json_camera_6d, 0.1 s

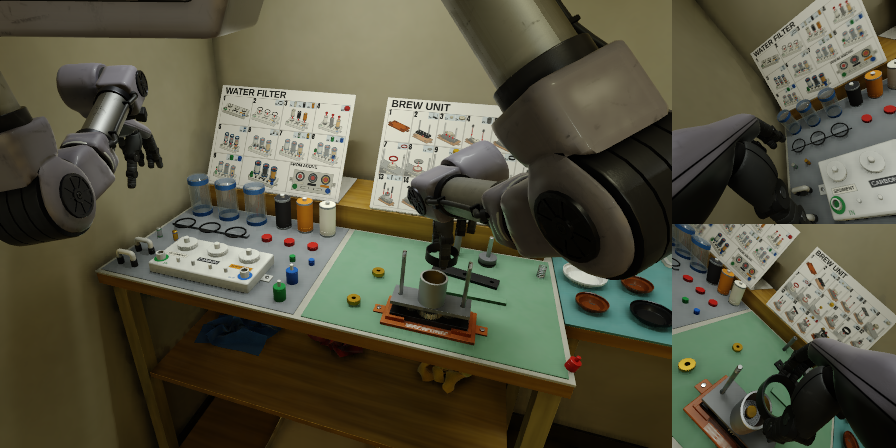R 196 50 789, -1 88 47, 15 -46 87, 52, tips 15 12 125, 23 79 125, 5 79 125, -12 43 56, -28 40 51. L -411 -111 916, -1 88 47, -3 47 -88, 96, tips 15 12 123, 26 -105 124, 5 -106 125, -16 -106 122, -40 -102 103. Base. Camera 569, 1 -88 -47
{"right": {"position": [0.196, 0.050, 0.789], "rotation": [-0.989, -0.075, 0.131, 0.151, -0.460, 0.875], "gripper": 0.052, "thumb": [0.015, 0.012, 0.125], "index": [0.023, 0.079, 0.125], "middle": [0.005, 0.079, 0.125], "ring": [-0.012, 0.043, 0.056], "little": [-0.028, 0.040, 0.051]}, "left": {"position": [-0.411, -0.111, 0.916], "rotation": [1.000, 0.020, -0.020, -0.026, 0.466, -0.884], "gripper": 0.096, "thumb": [0.015, 0.012, 0.123], "index": [0.026, -0.105, 0.124], "middle": [0.005, -0.106, 0.125], "ring": [-0.016, -0.106, 0.122], "little": [-0.040, -0.102, 0.103]}, "base": [0.000, 0.000, 0.000]}

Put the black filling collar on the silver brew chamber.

{"right": {"position": [0.185, 0.075, 0.796], "rotation": [-0.989, -0.077, 0.127, 0.149, -0.458, 0.877], "gripper": 0.037, "thumb": [0.016, 0.030, 0.122], "index": [0.022, 0.070, 0.124], "middle": [0.005, 0.070, 0.123], "ring": [-0.012, 0.043, 0.056], "little": [-0.027, 0.039, 0.051]}, "left": {"position": [-0.410, -0.111, 0.917], "rotation": [1.000, 0.019, -0.020, -0.027, 0.467, -0.884], "gripper": 0.096, "thumb": [0.015, 0.012, 0.123], "index": [0.026, -0.105, 0.124], "middle": [0.005, -0.106, 0.125], "ring": [-0.016, -0.106, 0.122], "little": [-0.040, -0.102, 0.103]}, "base": [0.000, 0.000, 0.000]}
